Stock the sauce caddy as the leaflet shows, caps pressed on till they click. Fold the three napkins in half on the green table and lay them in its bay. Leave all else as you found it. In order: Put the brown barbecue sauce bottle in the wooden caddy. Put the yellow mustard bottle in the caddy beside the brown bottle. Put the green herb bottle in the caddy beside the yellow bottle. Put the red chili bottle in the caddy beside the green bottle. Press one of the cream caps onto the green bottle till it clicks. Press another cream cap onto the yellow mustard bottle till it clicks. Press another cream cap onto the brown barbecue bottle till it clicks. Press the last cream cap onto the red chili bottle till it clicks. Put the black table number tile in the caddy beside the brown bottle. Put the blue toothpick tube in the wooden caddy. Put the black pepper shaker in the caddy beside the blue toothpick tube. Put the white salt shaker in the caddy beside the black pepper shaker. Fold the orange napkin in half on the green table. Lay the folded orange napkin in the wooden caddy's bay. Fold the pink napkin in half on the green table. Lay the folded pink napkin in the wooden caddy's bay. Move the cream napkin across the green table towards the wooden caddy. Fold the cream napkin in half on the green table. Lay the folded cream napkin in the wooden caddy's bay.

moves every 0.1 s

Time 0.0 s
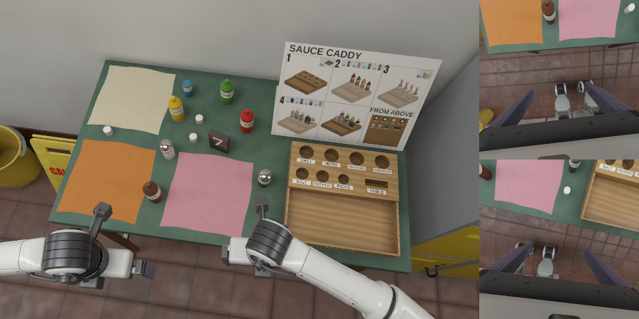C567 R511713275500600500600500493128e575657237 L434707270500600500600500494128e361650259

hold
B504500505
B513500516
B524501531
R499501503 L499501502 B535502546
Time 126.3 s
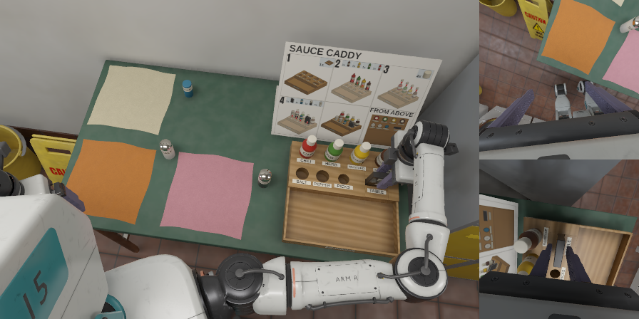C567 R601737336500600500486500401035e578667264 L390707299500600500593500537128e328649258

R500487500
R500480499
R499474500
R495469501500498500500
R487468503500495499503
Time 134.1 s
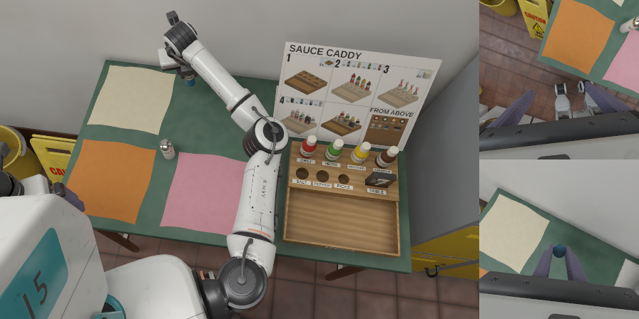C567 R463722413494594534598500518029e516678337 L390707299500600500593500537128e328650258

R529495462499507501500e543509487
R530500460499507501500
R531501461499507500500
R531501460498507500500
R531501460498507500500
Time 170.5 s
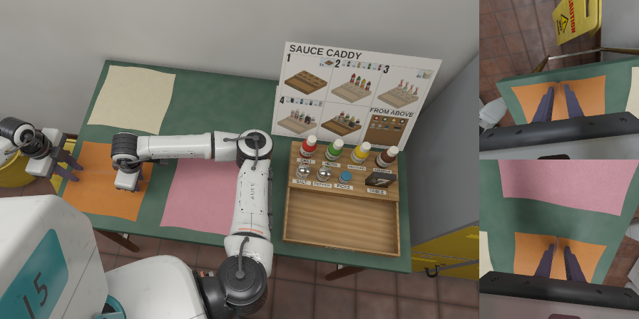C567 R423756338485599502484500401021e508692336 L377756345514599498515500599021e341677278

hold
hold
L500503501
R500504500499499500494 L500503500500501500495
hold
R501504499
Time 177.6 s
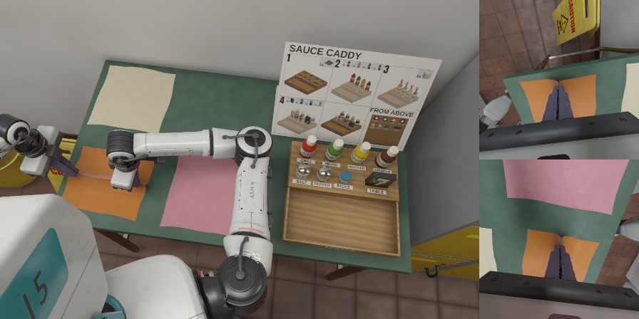C567 R423750336486599502484500401002e507689337 L377750344514599498516500599002e339673276

R502483492 L502482493
R502483490 L502483491
R503484489 L503483489
R505484488 L505484488
R505484487 L505485486
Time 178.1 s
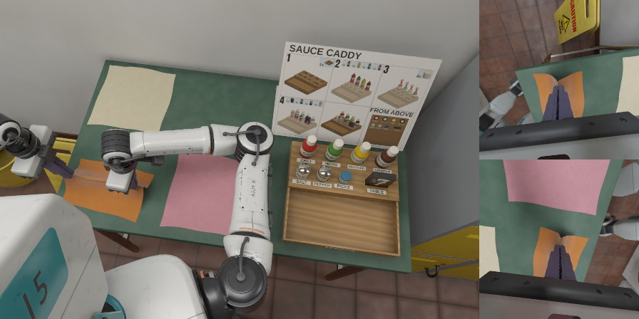C567 R425740331487599501484499401002e508685338 L378740338514599498515500599002e335668273

R505485485 L506486485
R506486485 L506486485
R506486485 L506485485
R506485485 L506485484
R505485485 L506486484
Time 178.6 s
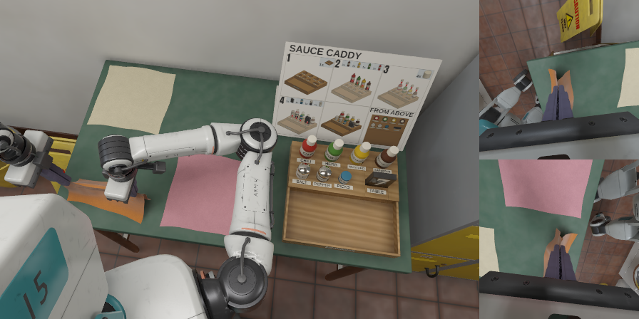C567 R428732322487599501484499401002e508681338 L382732330514599498516500599002e332664268

R505487486 L505487486
R504489488 L504489488
R503492491 L503492491
R502495494 L502495494
R501497497 L501497497
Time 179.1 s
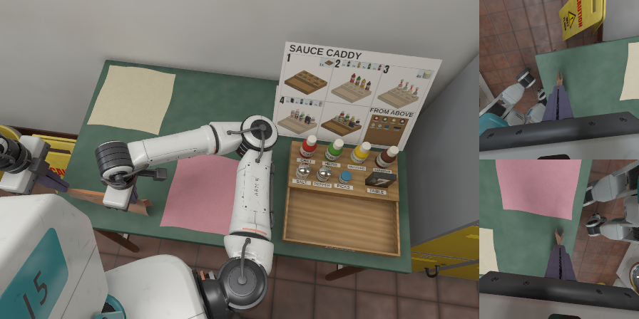C567 R430726317487599501484499401002e508678338 L384726324514599498516500599002e330662265

hold
hold
hold
hold
hold
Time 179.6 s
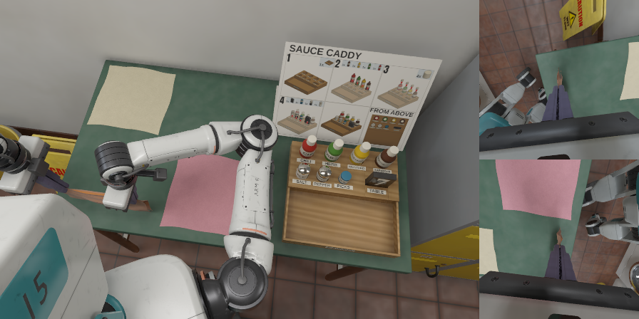C567 R430726316487599501484499401002e508678338 L384726324514599497516500599002e330661265

hold
hold
hold
hold
hold
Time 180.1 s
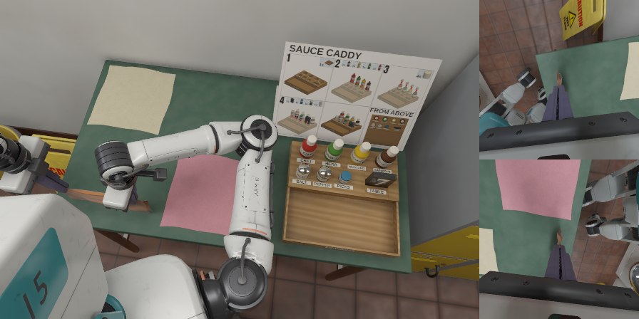C567 R430726316487599501484499401002e508678338 L384726324514599497516500599002e330661265

hold
hold
hold
R501503504 L501502504
R502505509 L502505509501500500500
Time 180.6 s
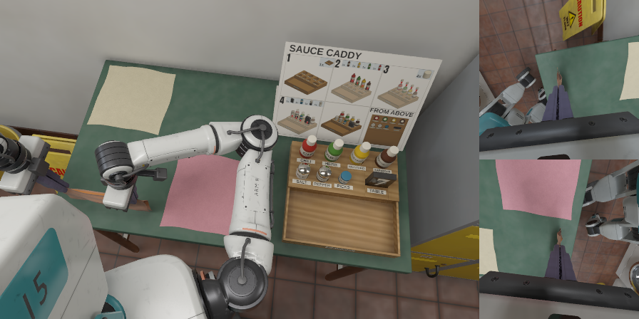C567 R430726317487599501484499401002e509678338 L384726324514599498516500599002e330662266

R503507513 L503507512
R504508515501500500500 L504508514
R504509515 L504509516
R504510515 L503509516e510500510
R503510516501500500500 L503510515e510501510
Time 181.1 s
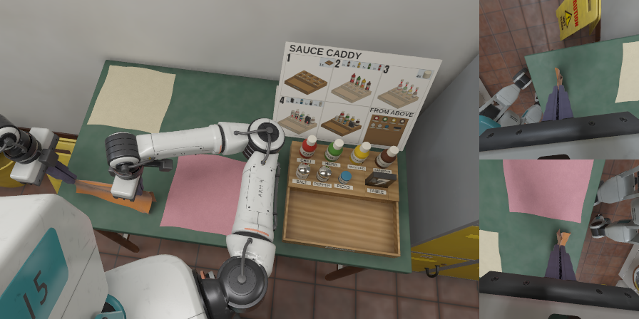C567 R432731325487599502484499401002e513681337 L386731332514599498516500599002e335663271

R503510515 L504510515
R503510515 L503510515
R503511515 L502511515
R502511514 L502511515
R502511514 L502511514
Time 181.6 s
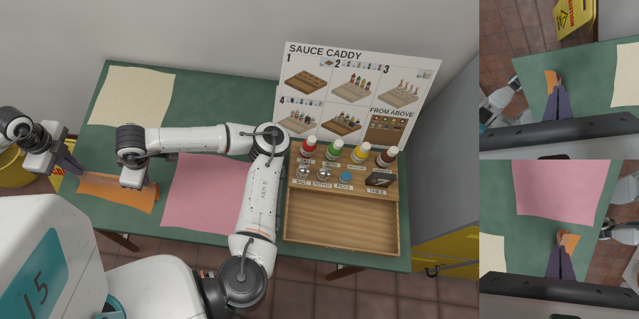C567 R433737333487599502485500401002e516684337 L387737341514599498516500599002e341666277

R502512514 L502512514
R502512514 L502512514
R502512514 L502512514
R502512514 L502512514
R502512514 L502512514
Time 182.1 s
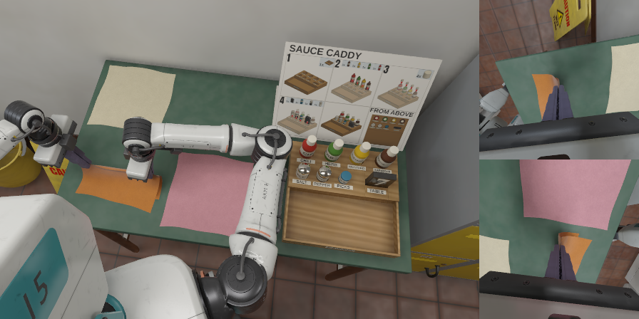C567 R435744341487599502485500401002e518687336 L389743348514599498516500599002e347671282

R502512514 L502512514
R502512514 L502511514
R502511513 L502511514
R502511513 L502512514
R502510513 L502511513
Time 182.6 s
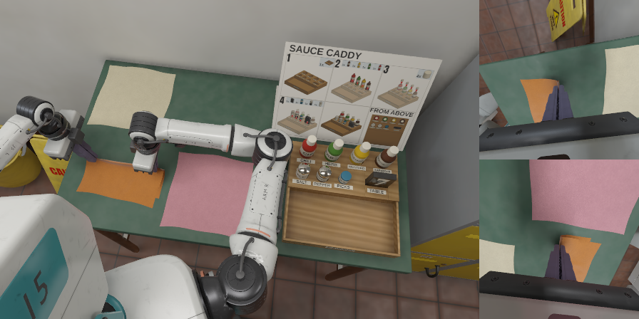C567 R436750349487599502485500401002e518689335 L390750356514599498516500599002e356675287

R501508510 L501508510
R500506506 L500505507
hold
L500501501
R500500500
hold
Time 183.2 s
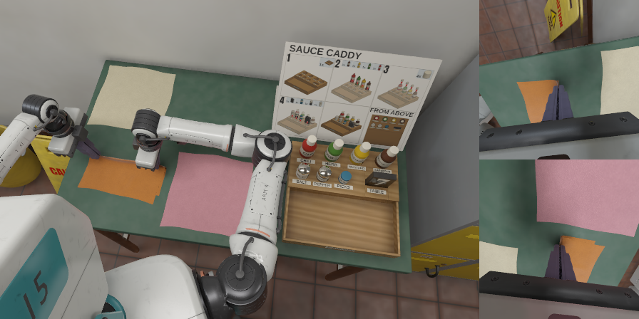C567 R436753352487599502485500401002e518690335 L390753359514599498516499599002e360677289

R501500500500500500518 L501500500500500500518
R501500501 L501500501
R500500503500500500534 L501500503500500500534
R500500504 L501500504
R500499504 L500500504
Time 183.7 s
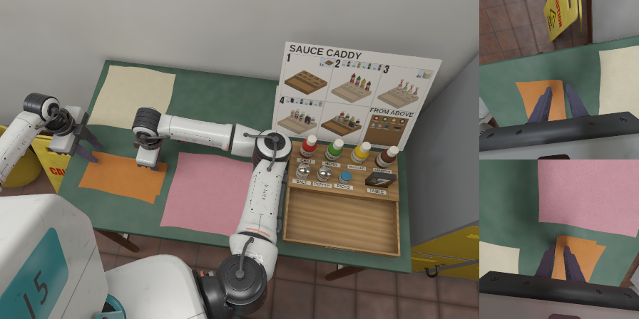C567 R436753353487599502485500401034e518690335 L390753361514599498516500599036e362678289

R501499504 L500500504
R501500503 L501500504
hold
R500500501
hold
hold
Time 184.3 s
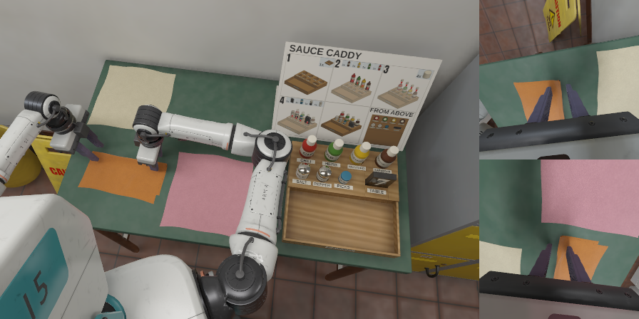C567 R436753355487599502485500401036e518690335 L390753362514599498516499599036e364678290

R500500499500500500510
R499502495 L500502500
R498505492 L500505500
R499507494 L500507500
R499507498 L500506500
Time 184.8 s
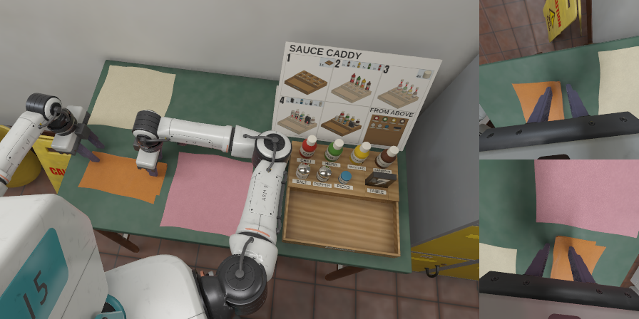C567 R436755352487599502485500401046e518691335 L390755362514599498516500599036e364679290

R500505500 L500504500
R500504500
R500503500
R500503500 L501501500
L501502500
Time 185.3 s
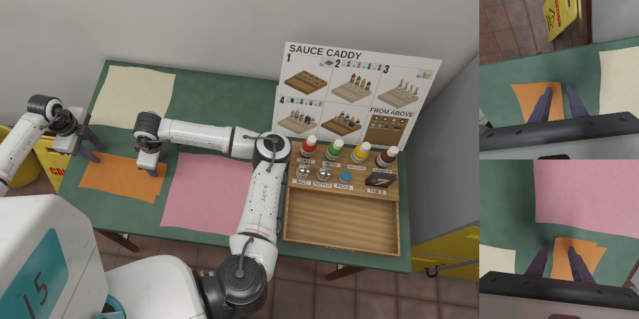C567 R436756352487599502485500401046e518691335 L391756362514599498516499599036e364679290

L500502500
L500502500
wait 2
R500503501
R500503502
R500503504 L500502500
R501502505 L500503501
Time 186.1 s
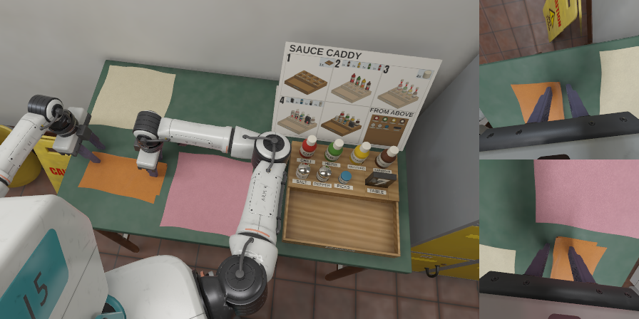C567 R436756352487599502485500401046e518691335 L391756362514599499516499599036e364680290

R501502505
R501502505 L500503500
R501503505
R501503505
R501503505
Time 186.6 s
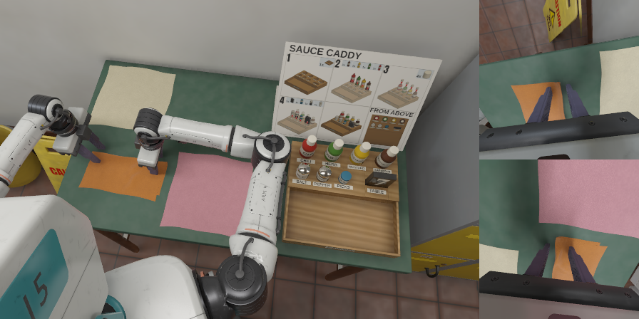C567 R436756354487599502485500401046e518691335 L391756362514599498516499599036e365680290

hold
L500502500
hold
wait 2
R501503504
R502503505 L500503501
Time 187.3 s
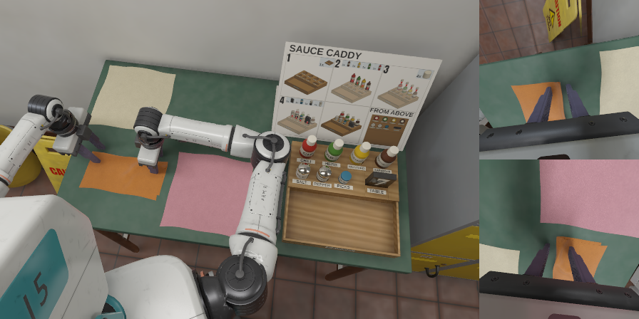C567 R436756355487599502485500401046e518691335 L391756362514599498516499599036e364680290

R502503505
R502503505
R501503506
R501503506 L500502500
R502503505
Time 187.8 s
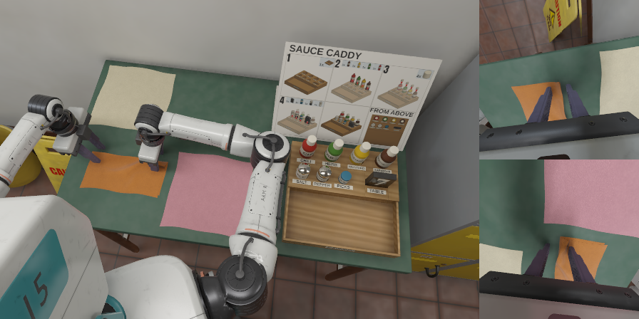C567 R436756357487599502485499401046e517691335 L391756362514599498516500599036e365680290

R502503504
L500503500
hold
R501503502
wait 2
R501501502 L500500500
R501498502 L500498500
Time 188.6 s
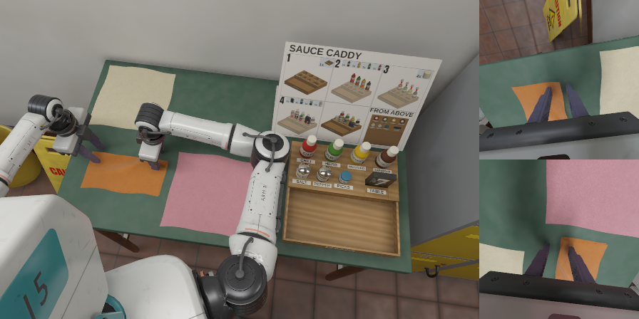C567 R437756358487599502485500401046e517691335 L391756362514599498516500599036e364680290

R501495501 L500495501
R500493500 L500493501
R500495500 L501495500
L500498500
hold
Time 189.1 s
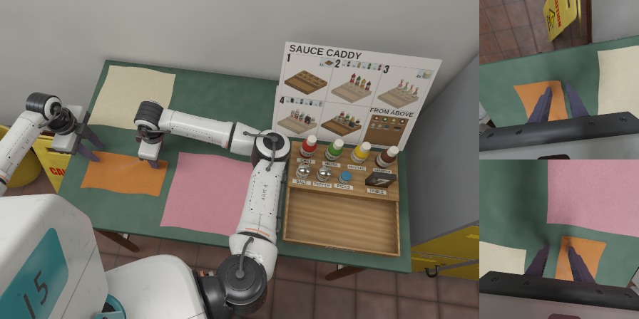C567 R437754358487599502485500401046e518690335 L391754362514599498516499599036e364678290

L500500500
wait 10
R500500500500500500490
R499501497 L501502502
R499501494 L501505504
R499503495 L501507503
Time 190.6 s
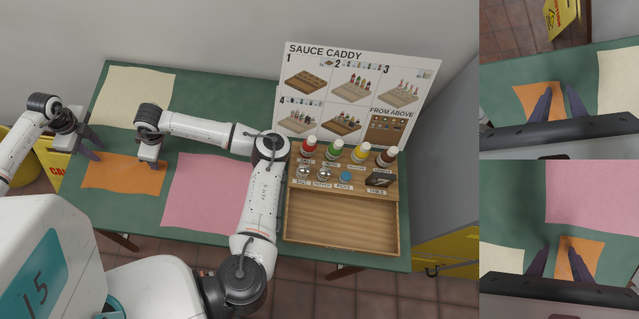C567 R436754357487599502485500401040e518690335 L391755363514599498516500599036e366679291

R500505499 L501508501
R500505500 L500507500
R500504500 L500506499
R499504501
R499504501 L500505500
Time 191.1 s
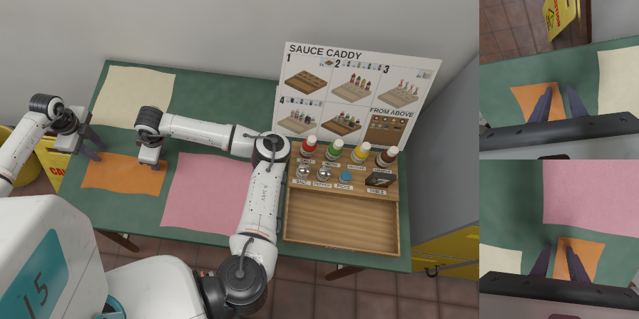C567 R436756356487599502485500401036e518691335 L391756363514599499516499599036e367680291

hold
hold
hold
R499504500500500500495 L500504499500500500495
R499504499 L500504498
R499503498500500500490 L500504497500500500490
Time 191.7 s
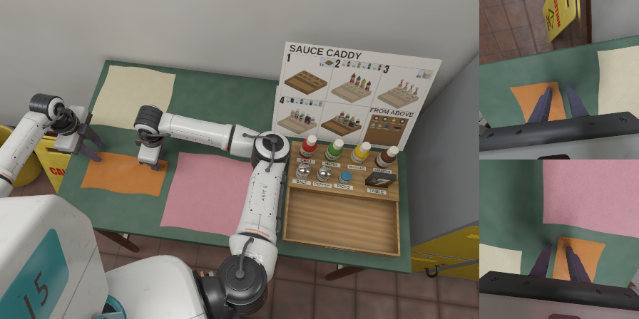C567 R436756356487599502485500401036e517691335 L391756363513599499516499599035e366680291

R499503497 L500504496
R499503497500500500489 L499504497500500499495
R500503497 L499504497
R500504497500500500493 L499504497500500500493
R500504497 L499504496
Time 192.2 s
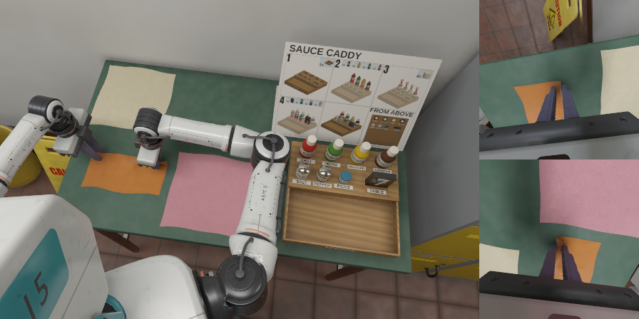C567 R436756354487599502485500401014e518691335 L391756361513599499516499599014e363680290

R500504498500500500500
hold
L499504498
hold
R500504498500500500503 L499504498499500500503
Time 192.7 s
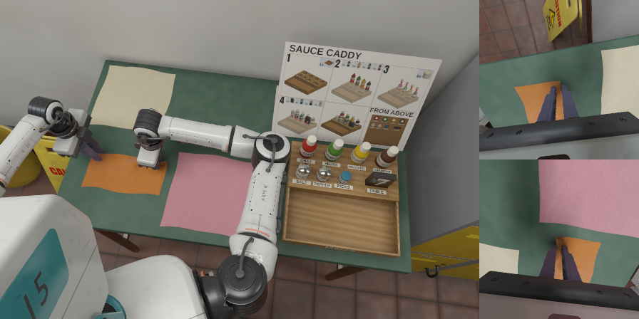C567 R436756354487599503485501401014e518692335 L391756361513599499516499599014e362679289

hold
L500504499
hold
R500504498499500500503
R500504498499500500492 L499504498500500500492
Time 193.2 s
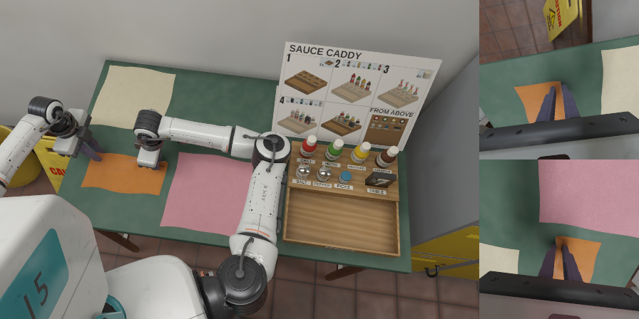C567 R436756354486599503485501401017e518692335 L391756361513599499516499599016e363679290

R500504496 L499504496
R500504495499500500492 L499505495499500500492
R500504495499500499495 L499504495
R500504494 L499504495
L498504496499500500495
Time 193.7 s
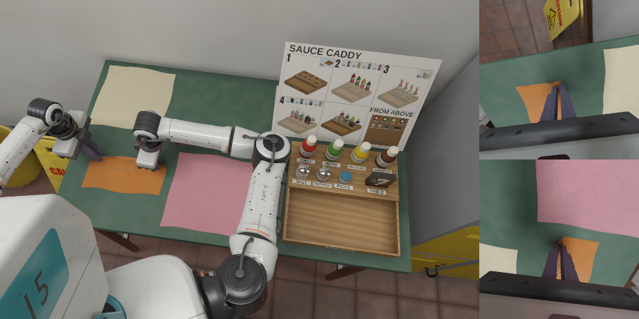C567 R436756353487599503484501401008e518692335 L391756359514599499516499599008e360679289

R500505496
hold
hold
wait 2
R500500495 L498500496499499500500
R500495493 L498495494
